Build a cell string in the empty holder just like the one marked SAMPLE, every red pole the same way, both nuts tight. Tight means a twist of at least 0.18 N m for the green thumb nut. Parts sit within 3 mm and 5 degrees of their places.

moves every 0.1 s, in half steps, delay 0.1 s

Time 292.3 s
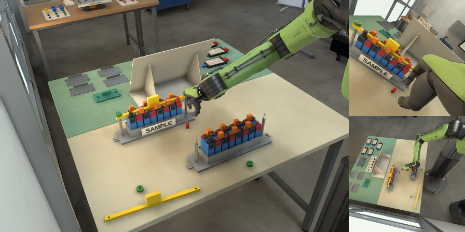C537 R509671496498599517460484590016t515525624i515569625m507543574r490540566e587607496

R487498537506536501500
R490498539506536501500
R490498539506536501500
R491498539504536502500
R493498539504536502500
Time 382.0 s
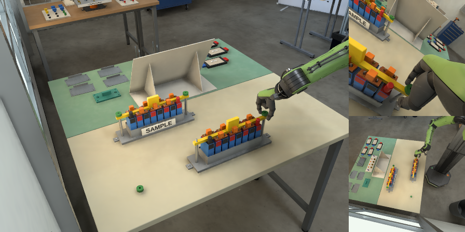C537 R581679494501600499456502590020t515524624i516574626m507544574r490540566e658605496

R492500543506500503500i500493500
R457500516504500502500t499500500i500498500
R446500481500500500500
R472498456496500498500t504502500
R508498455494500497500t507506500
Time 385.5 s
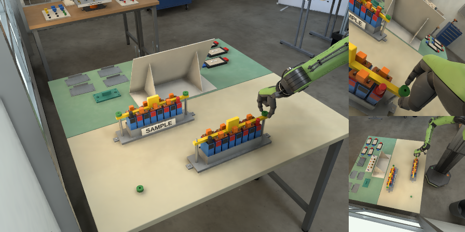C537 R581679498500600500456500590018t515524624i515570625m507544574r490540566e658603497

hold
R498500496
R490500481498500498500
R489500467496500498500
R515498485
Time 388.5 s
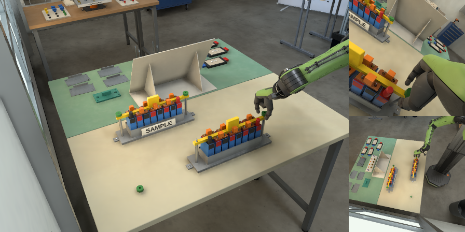C537 R578679494501600499456501590019t515523625i515570626m507544574r490540566e657606495

R534502541504502502500t499500500
R498500544506502503500i499494499
R461500518
R444500485500500500500
R468498459496500498500
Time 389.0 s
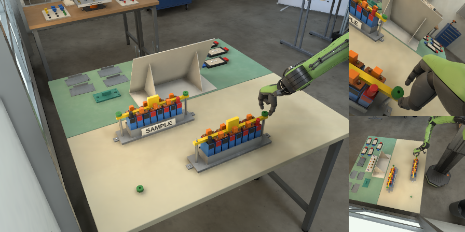C537 R582679501499600501456498590020t512522625i515570625m507544574r490540566e658601499

R504498453494500497500t507506500
R538500480
R554500515500500500500t500501500
R534502541504500502500
R498500544506500503500
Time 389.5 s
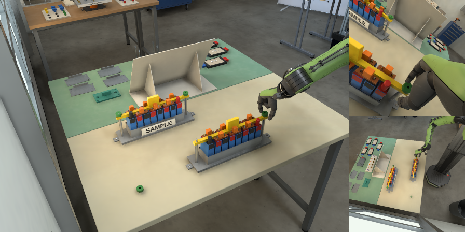C537 R583679496501600499456501590021t516524625i515575626m507544574r490540566e659602498

R461500518
R446500485
R468498459496500498500
R502498454494500497500t507506499
R538500480
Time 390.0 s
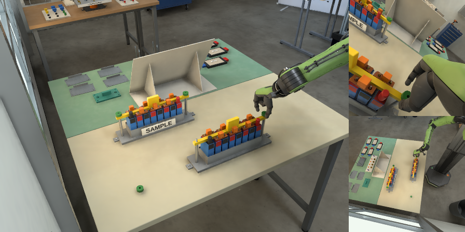C537 R578679497500600500456500590020t513522625i515570625m507544574r490540566e656606495

R553500511t501500500
R526502524502502500500t499499500
R487502515502502502500i500493499
R476500504i501495499
Ri500499500
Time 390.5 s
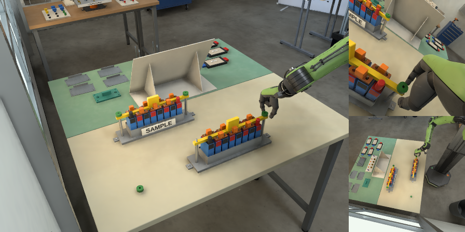C537 R582679498500600499456501590018t515524624i515570625m507544574r490540566e659602498

hold
Ri500501500
hold
hold
R490498483498498498500
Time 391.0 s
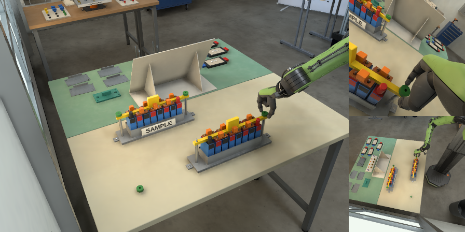C537 R581679498500600500456500590018t515524624i515569625m507544574r490540566e658603497

R489498469
R515500487
R542500516
R532502541504500502500
R498500546506500503500i499493499
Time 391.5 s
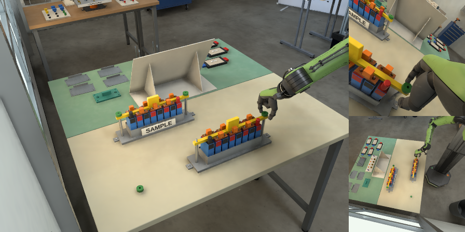C537 R583679496501600499455501589021t515524624i515575626m507544574r490540566e659602498

R464500519i500498500
R446500485
R468498459496500498500t503502500
R502498454494500497500t507507500
R538500480t503503500
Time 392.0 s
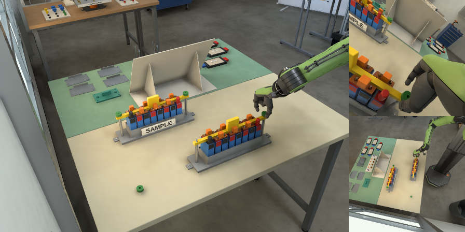C537 R578679497500600500455500589021t513521624i515570625m507544574r490540566e656606496

R554500515t501501500
R534502541504502502500
R498500544506502503500t499500500i499494499
R461500518
R444500485500500500500
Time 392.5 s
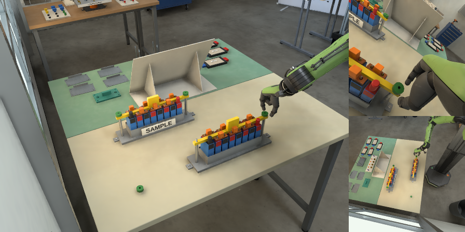C537 R584679501500600501456499590018t515524624i515570625m507544574r490540566e659599500

R466498459496500498500i501500500
R504498453494500497500t507506500
R540500480
R554500515500500500500t501501500
R534502541504500502500i499498500
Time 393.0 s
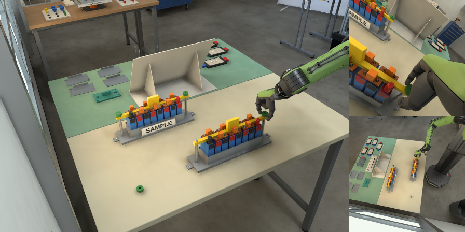C537 R580679494501600498455502590019t515524624i516572626m507544574r490540566e658605496

R496502545506500503500i499493499
R462500520i499498500
R446500485500500500500
R468498459496500498500
R502498454494500497500t507506500
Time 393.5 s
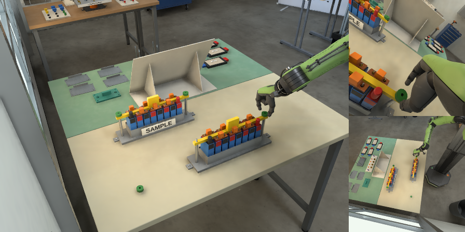C537 R579680500500600501455499590023t509518624i515570626m507544574r490540566e657604497

R538500480
R554500515t500501500
R534502541504502502500
R496500545506502503500t499500500i500494499
R459500518
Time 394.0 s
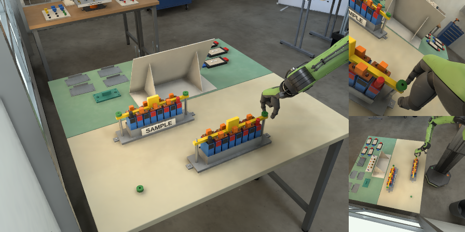C537 R585679498500600500456501590018t515524625i515571626m507544574r490540566e660600499

R446500485500500500500
R468498459496500498500t504502500i500501500
R502498454494500497500t508506500
R538500480
R556500515t500501500
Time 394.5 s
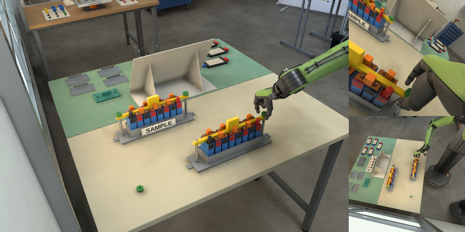C537 R578679495501600499456502590019t515523625i515570625m507544574r490540566e657607494

R534502541504500502500i499497500
R496500545506500503500t499500500i500493499
R459500518i500498500
R444500485500500500500
R468498459496500498500
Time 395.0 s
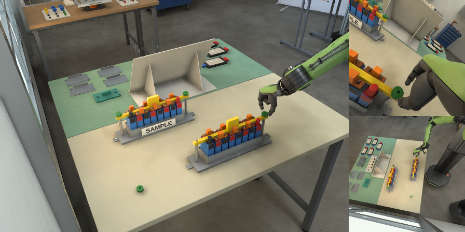C537 R582680502500600502456499590020t512522625i515570625m507544574r490540566e658601499

R502498454494500497500t508507500
R538500480t503503500
R553500511t500501500
R526502522502502502500
R487500515502502502500i500493499
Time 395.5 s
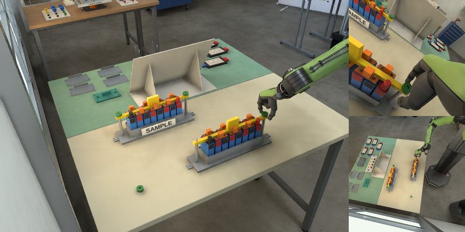C537 R583679496501600499455502589020t516524625i515576626m507544574r490540566e659602497

R476498506i500496499
R488500501i500499500
hold
hold
hold
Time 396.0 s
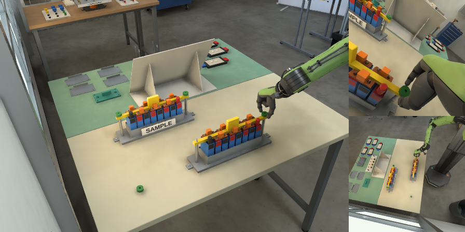C537 R581680498500600500456500590017t515524625i515570626m507544574r490540566e658603497

hold
R500490498502500500500t500496500i500504500
R500478498502500502500
R500460500504498504500
R498446504509498505500
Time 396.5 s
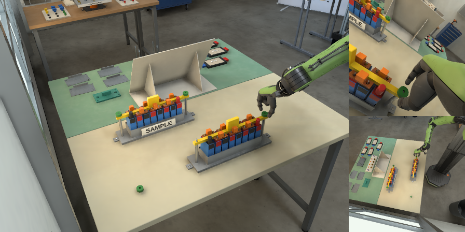C537 R581677498500600501456499590022t515521625i515573626m507544574r490540566e658601499

R486440519511498507500
R471448537513496509500
R457470556513496509500
R452490569511496509500
R453500577509498507500
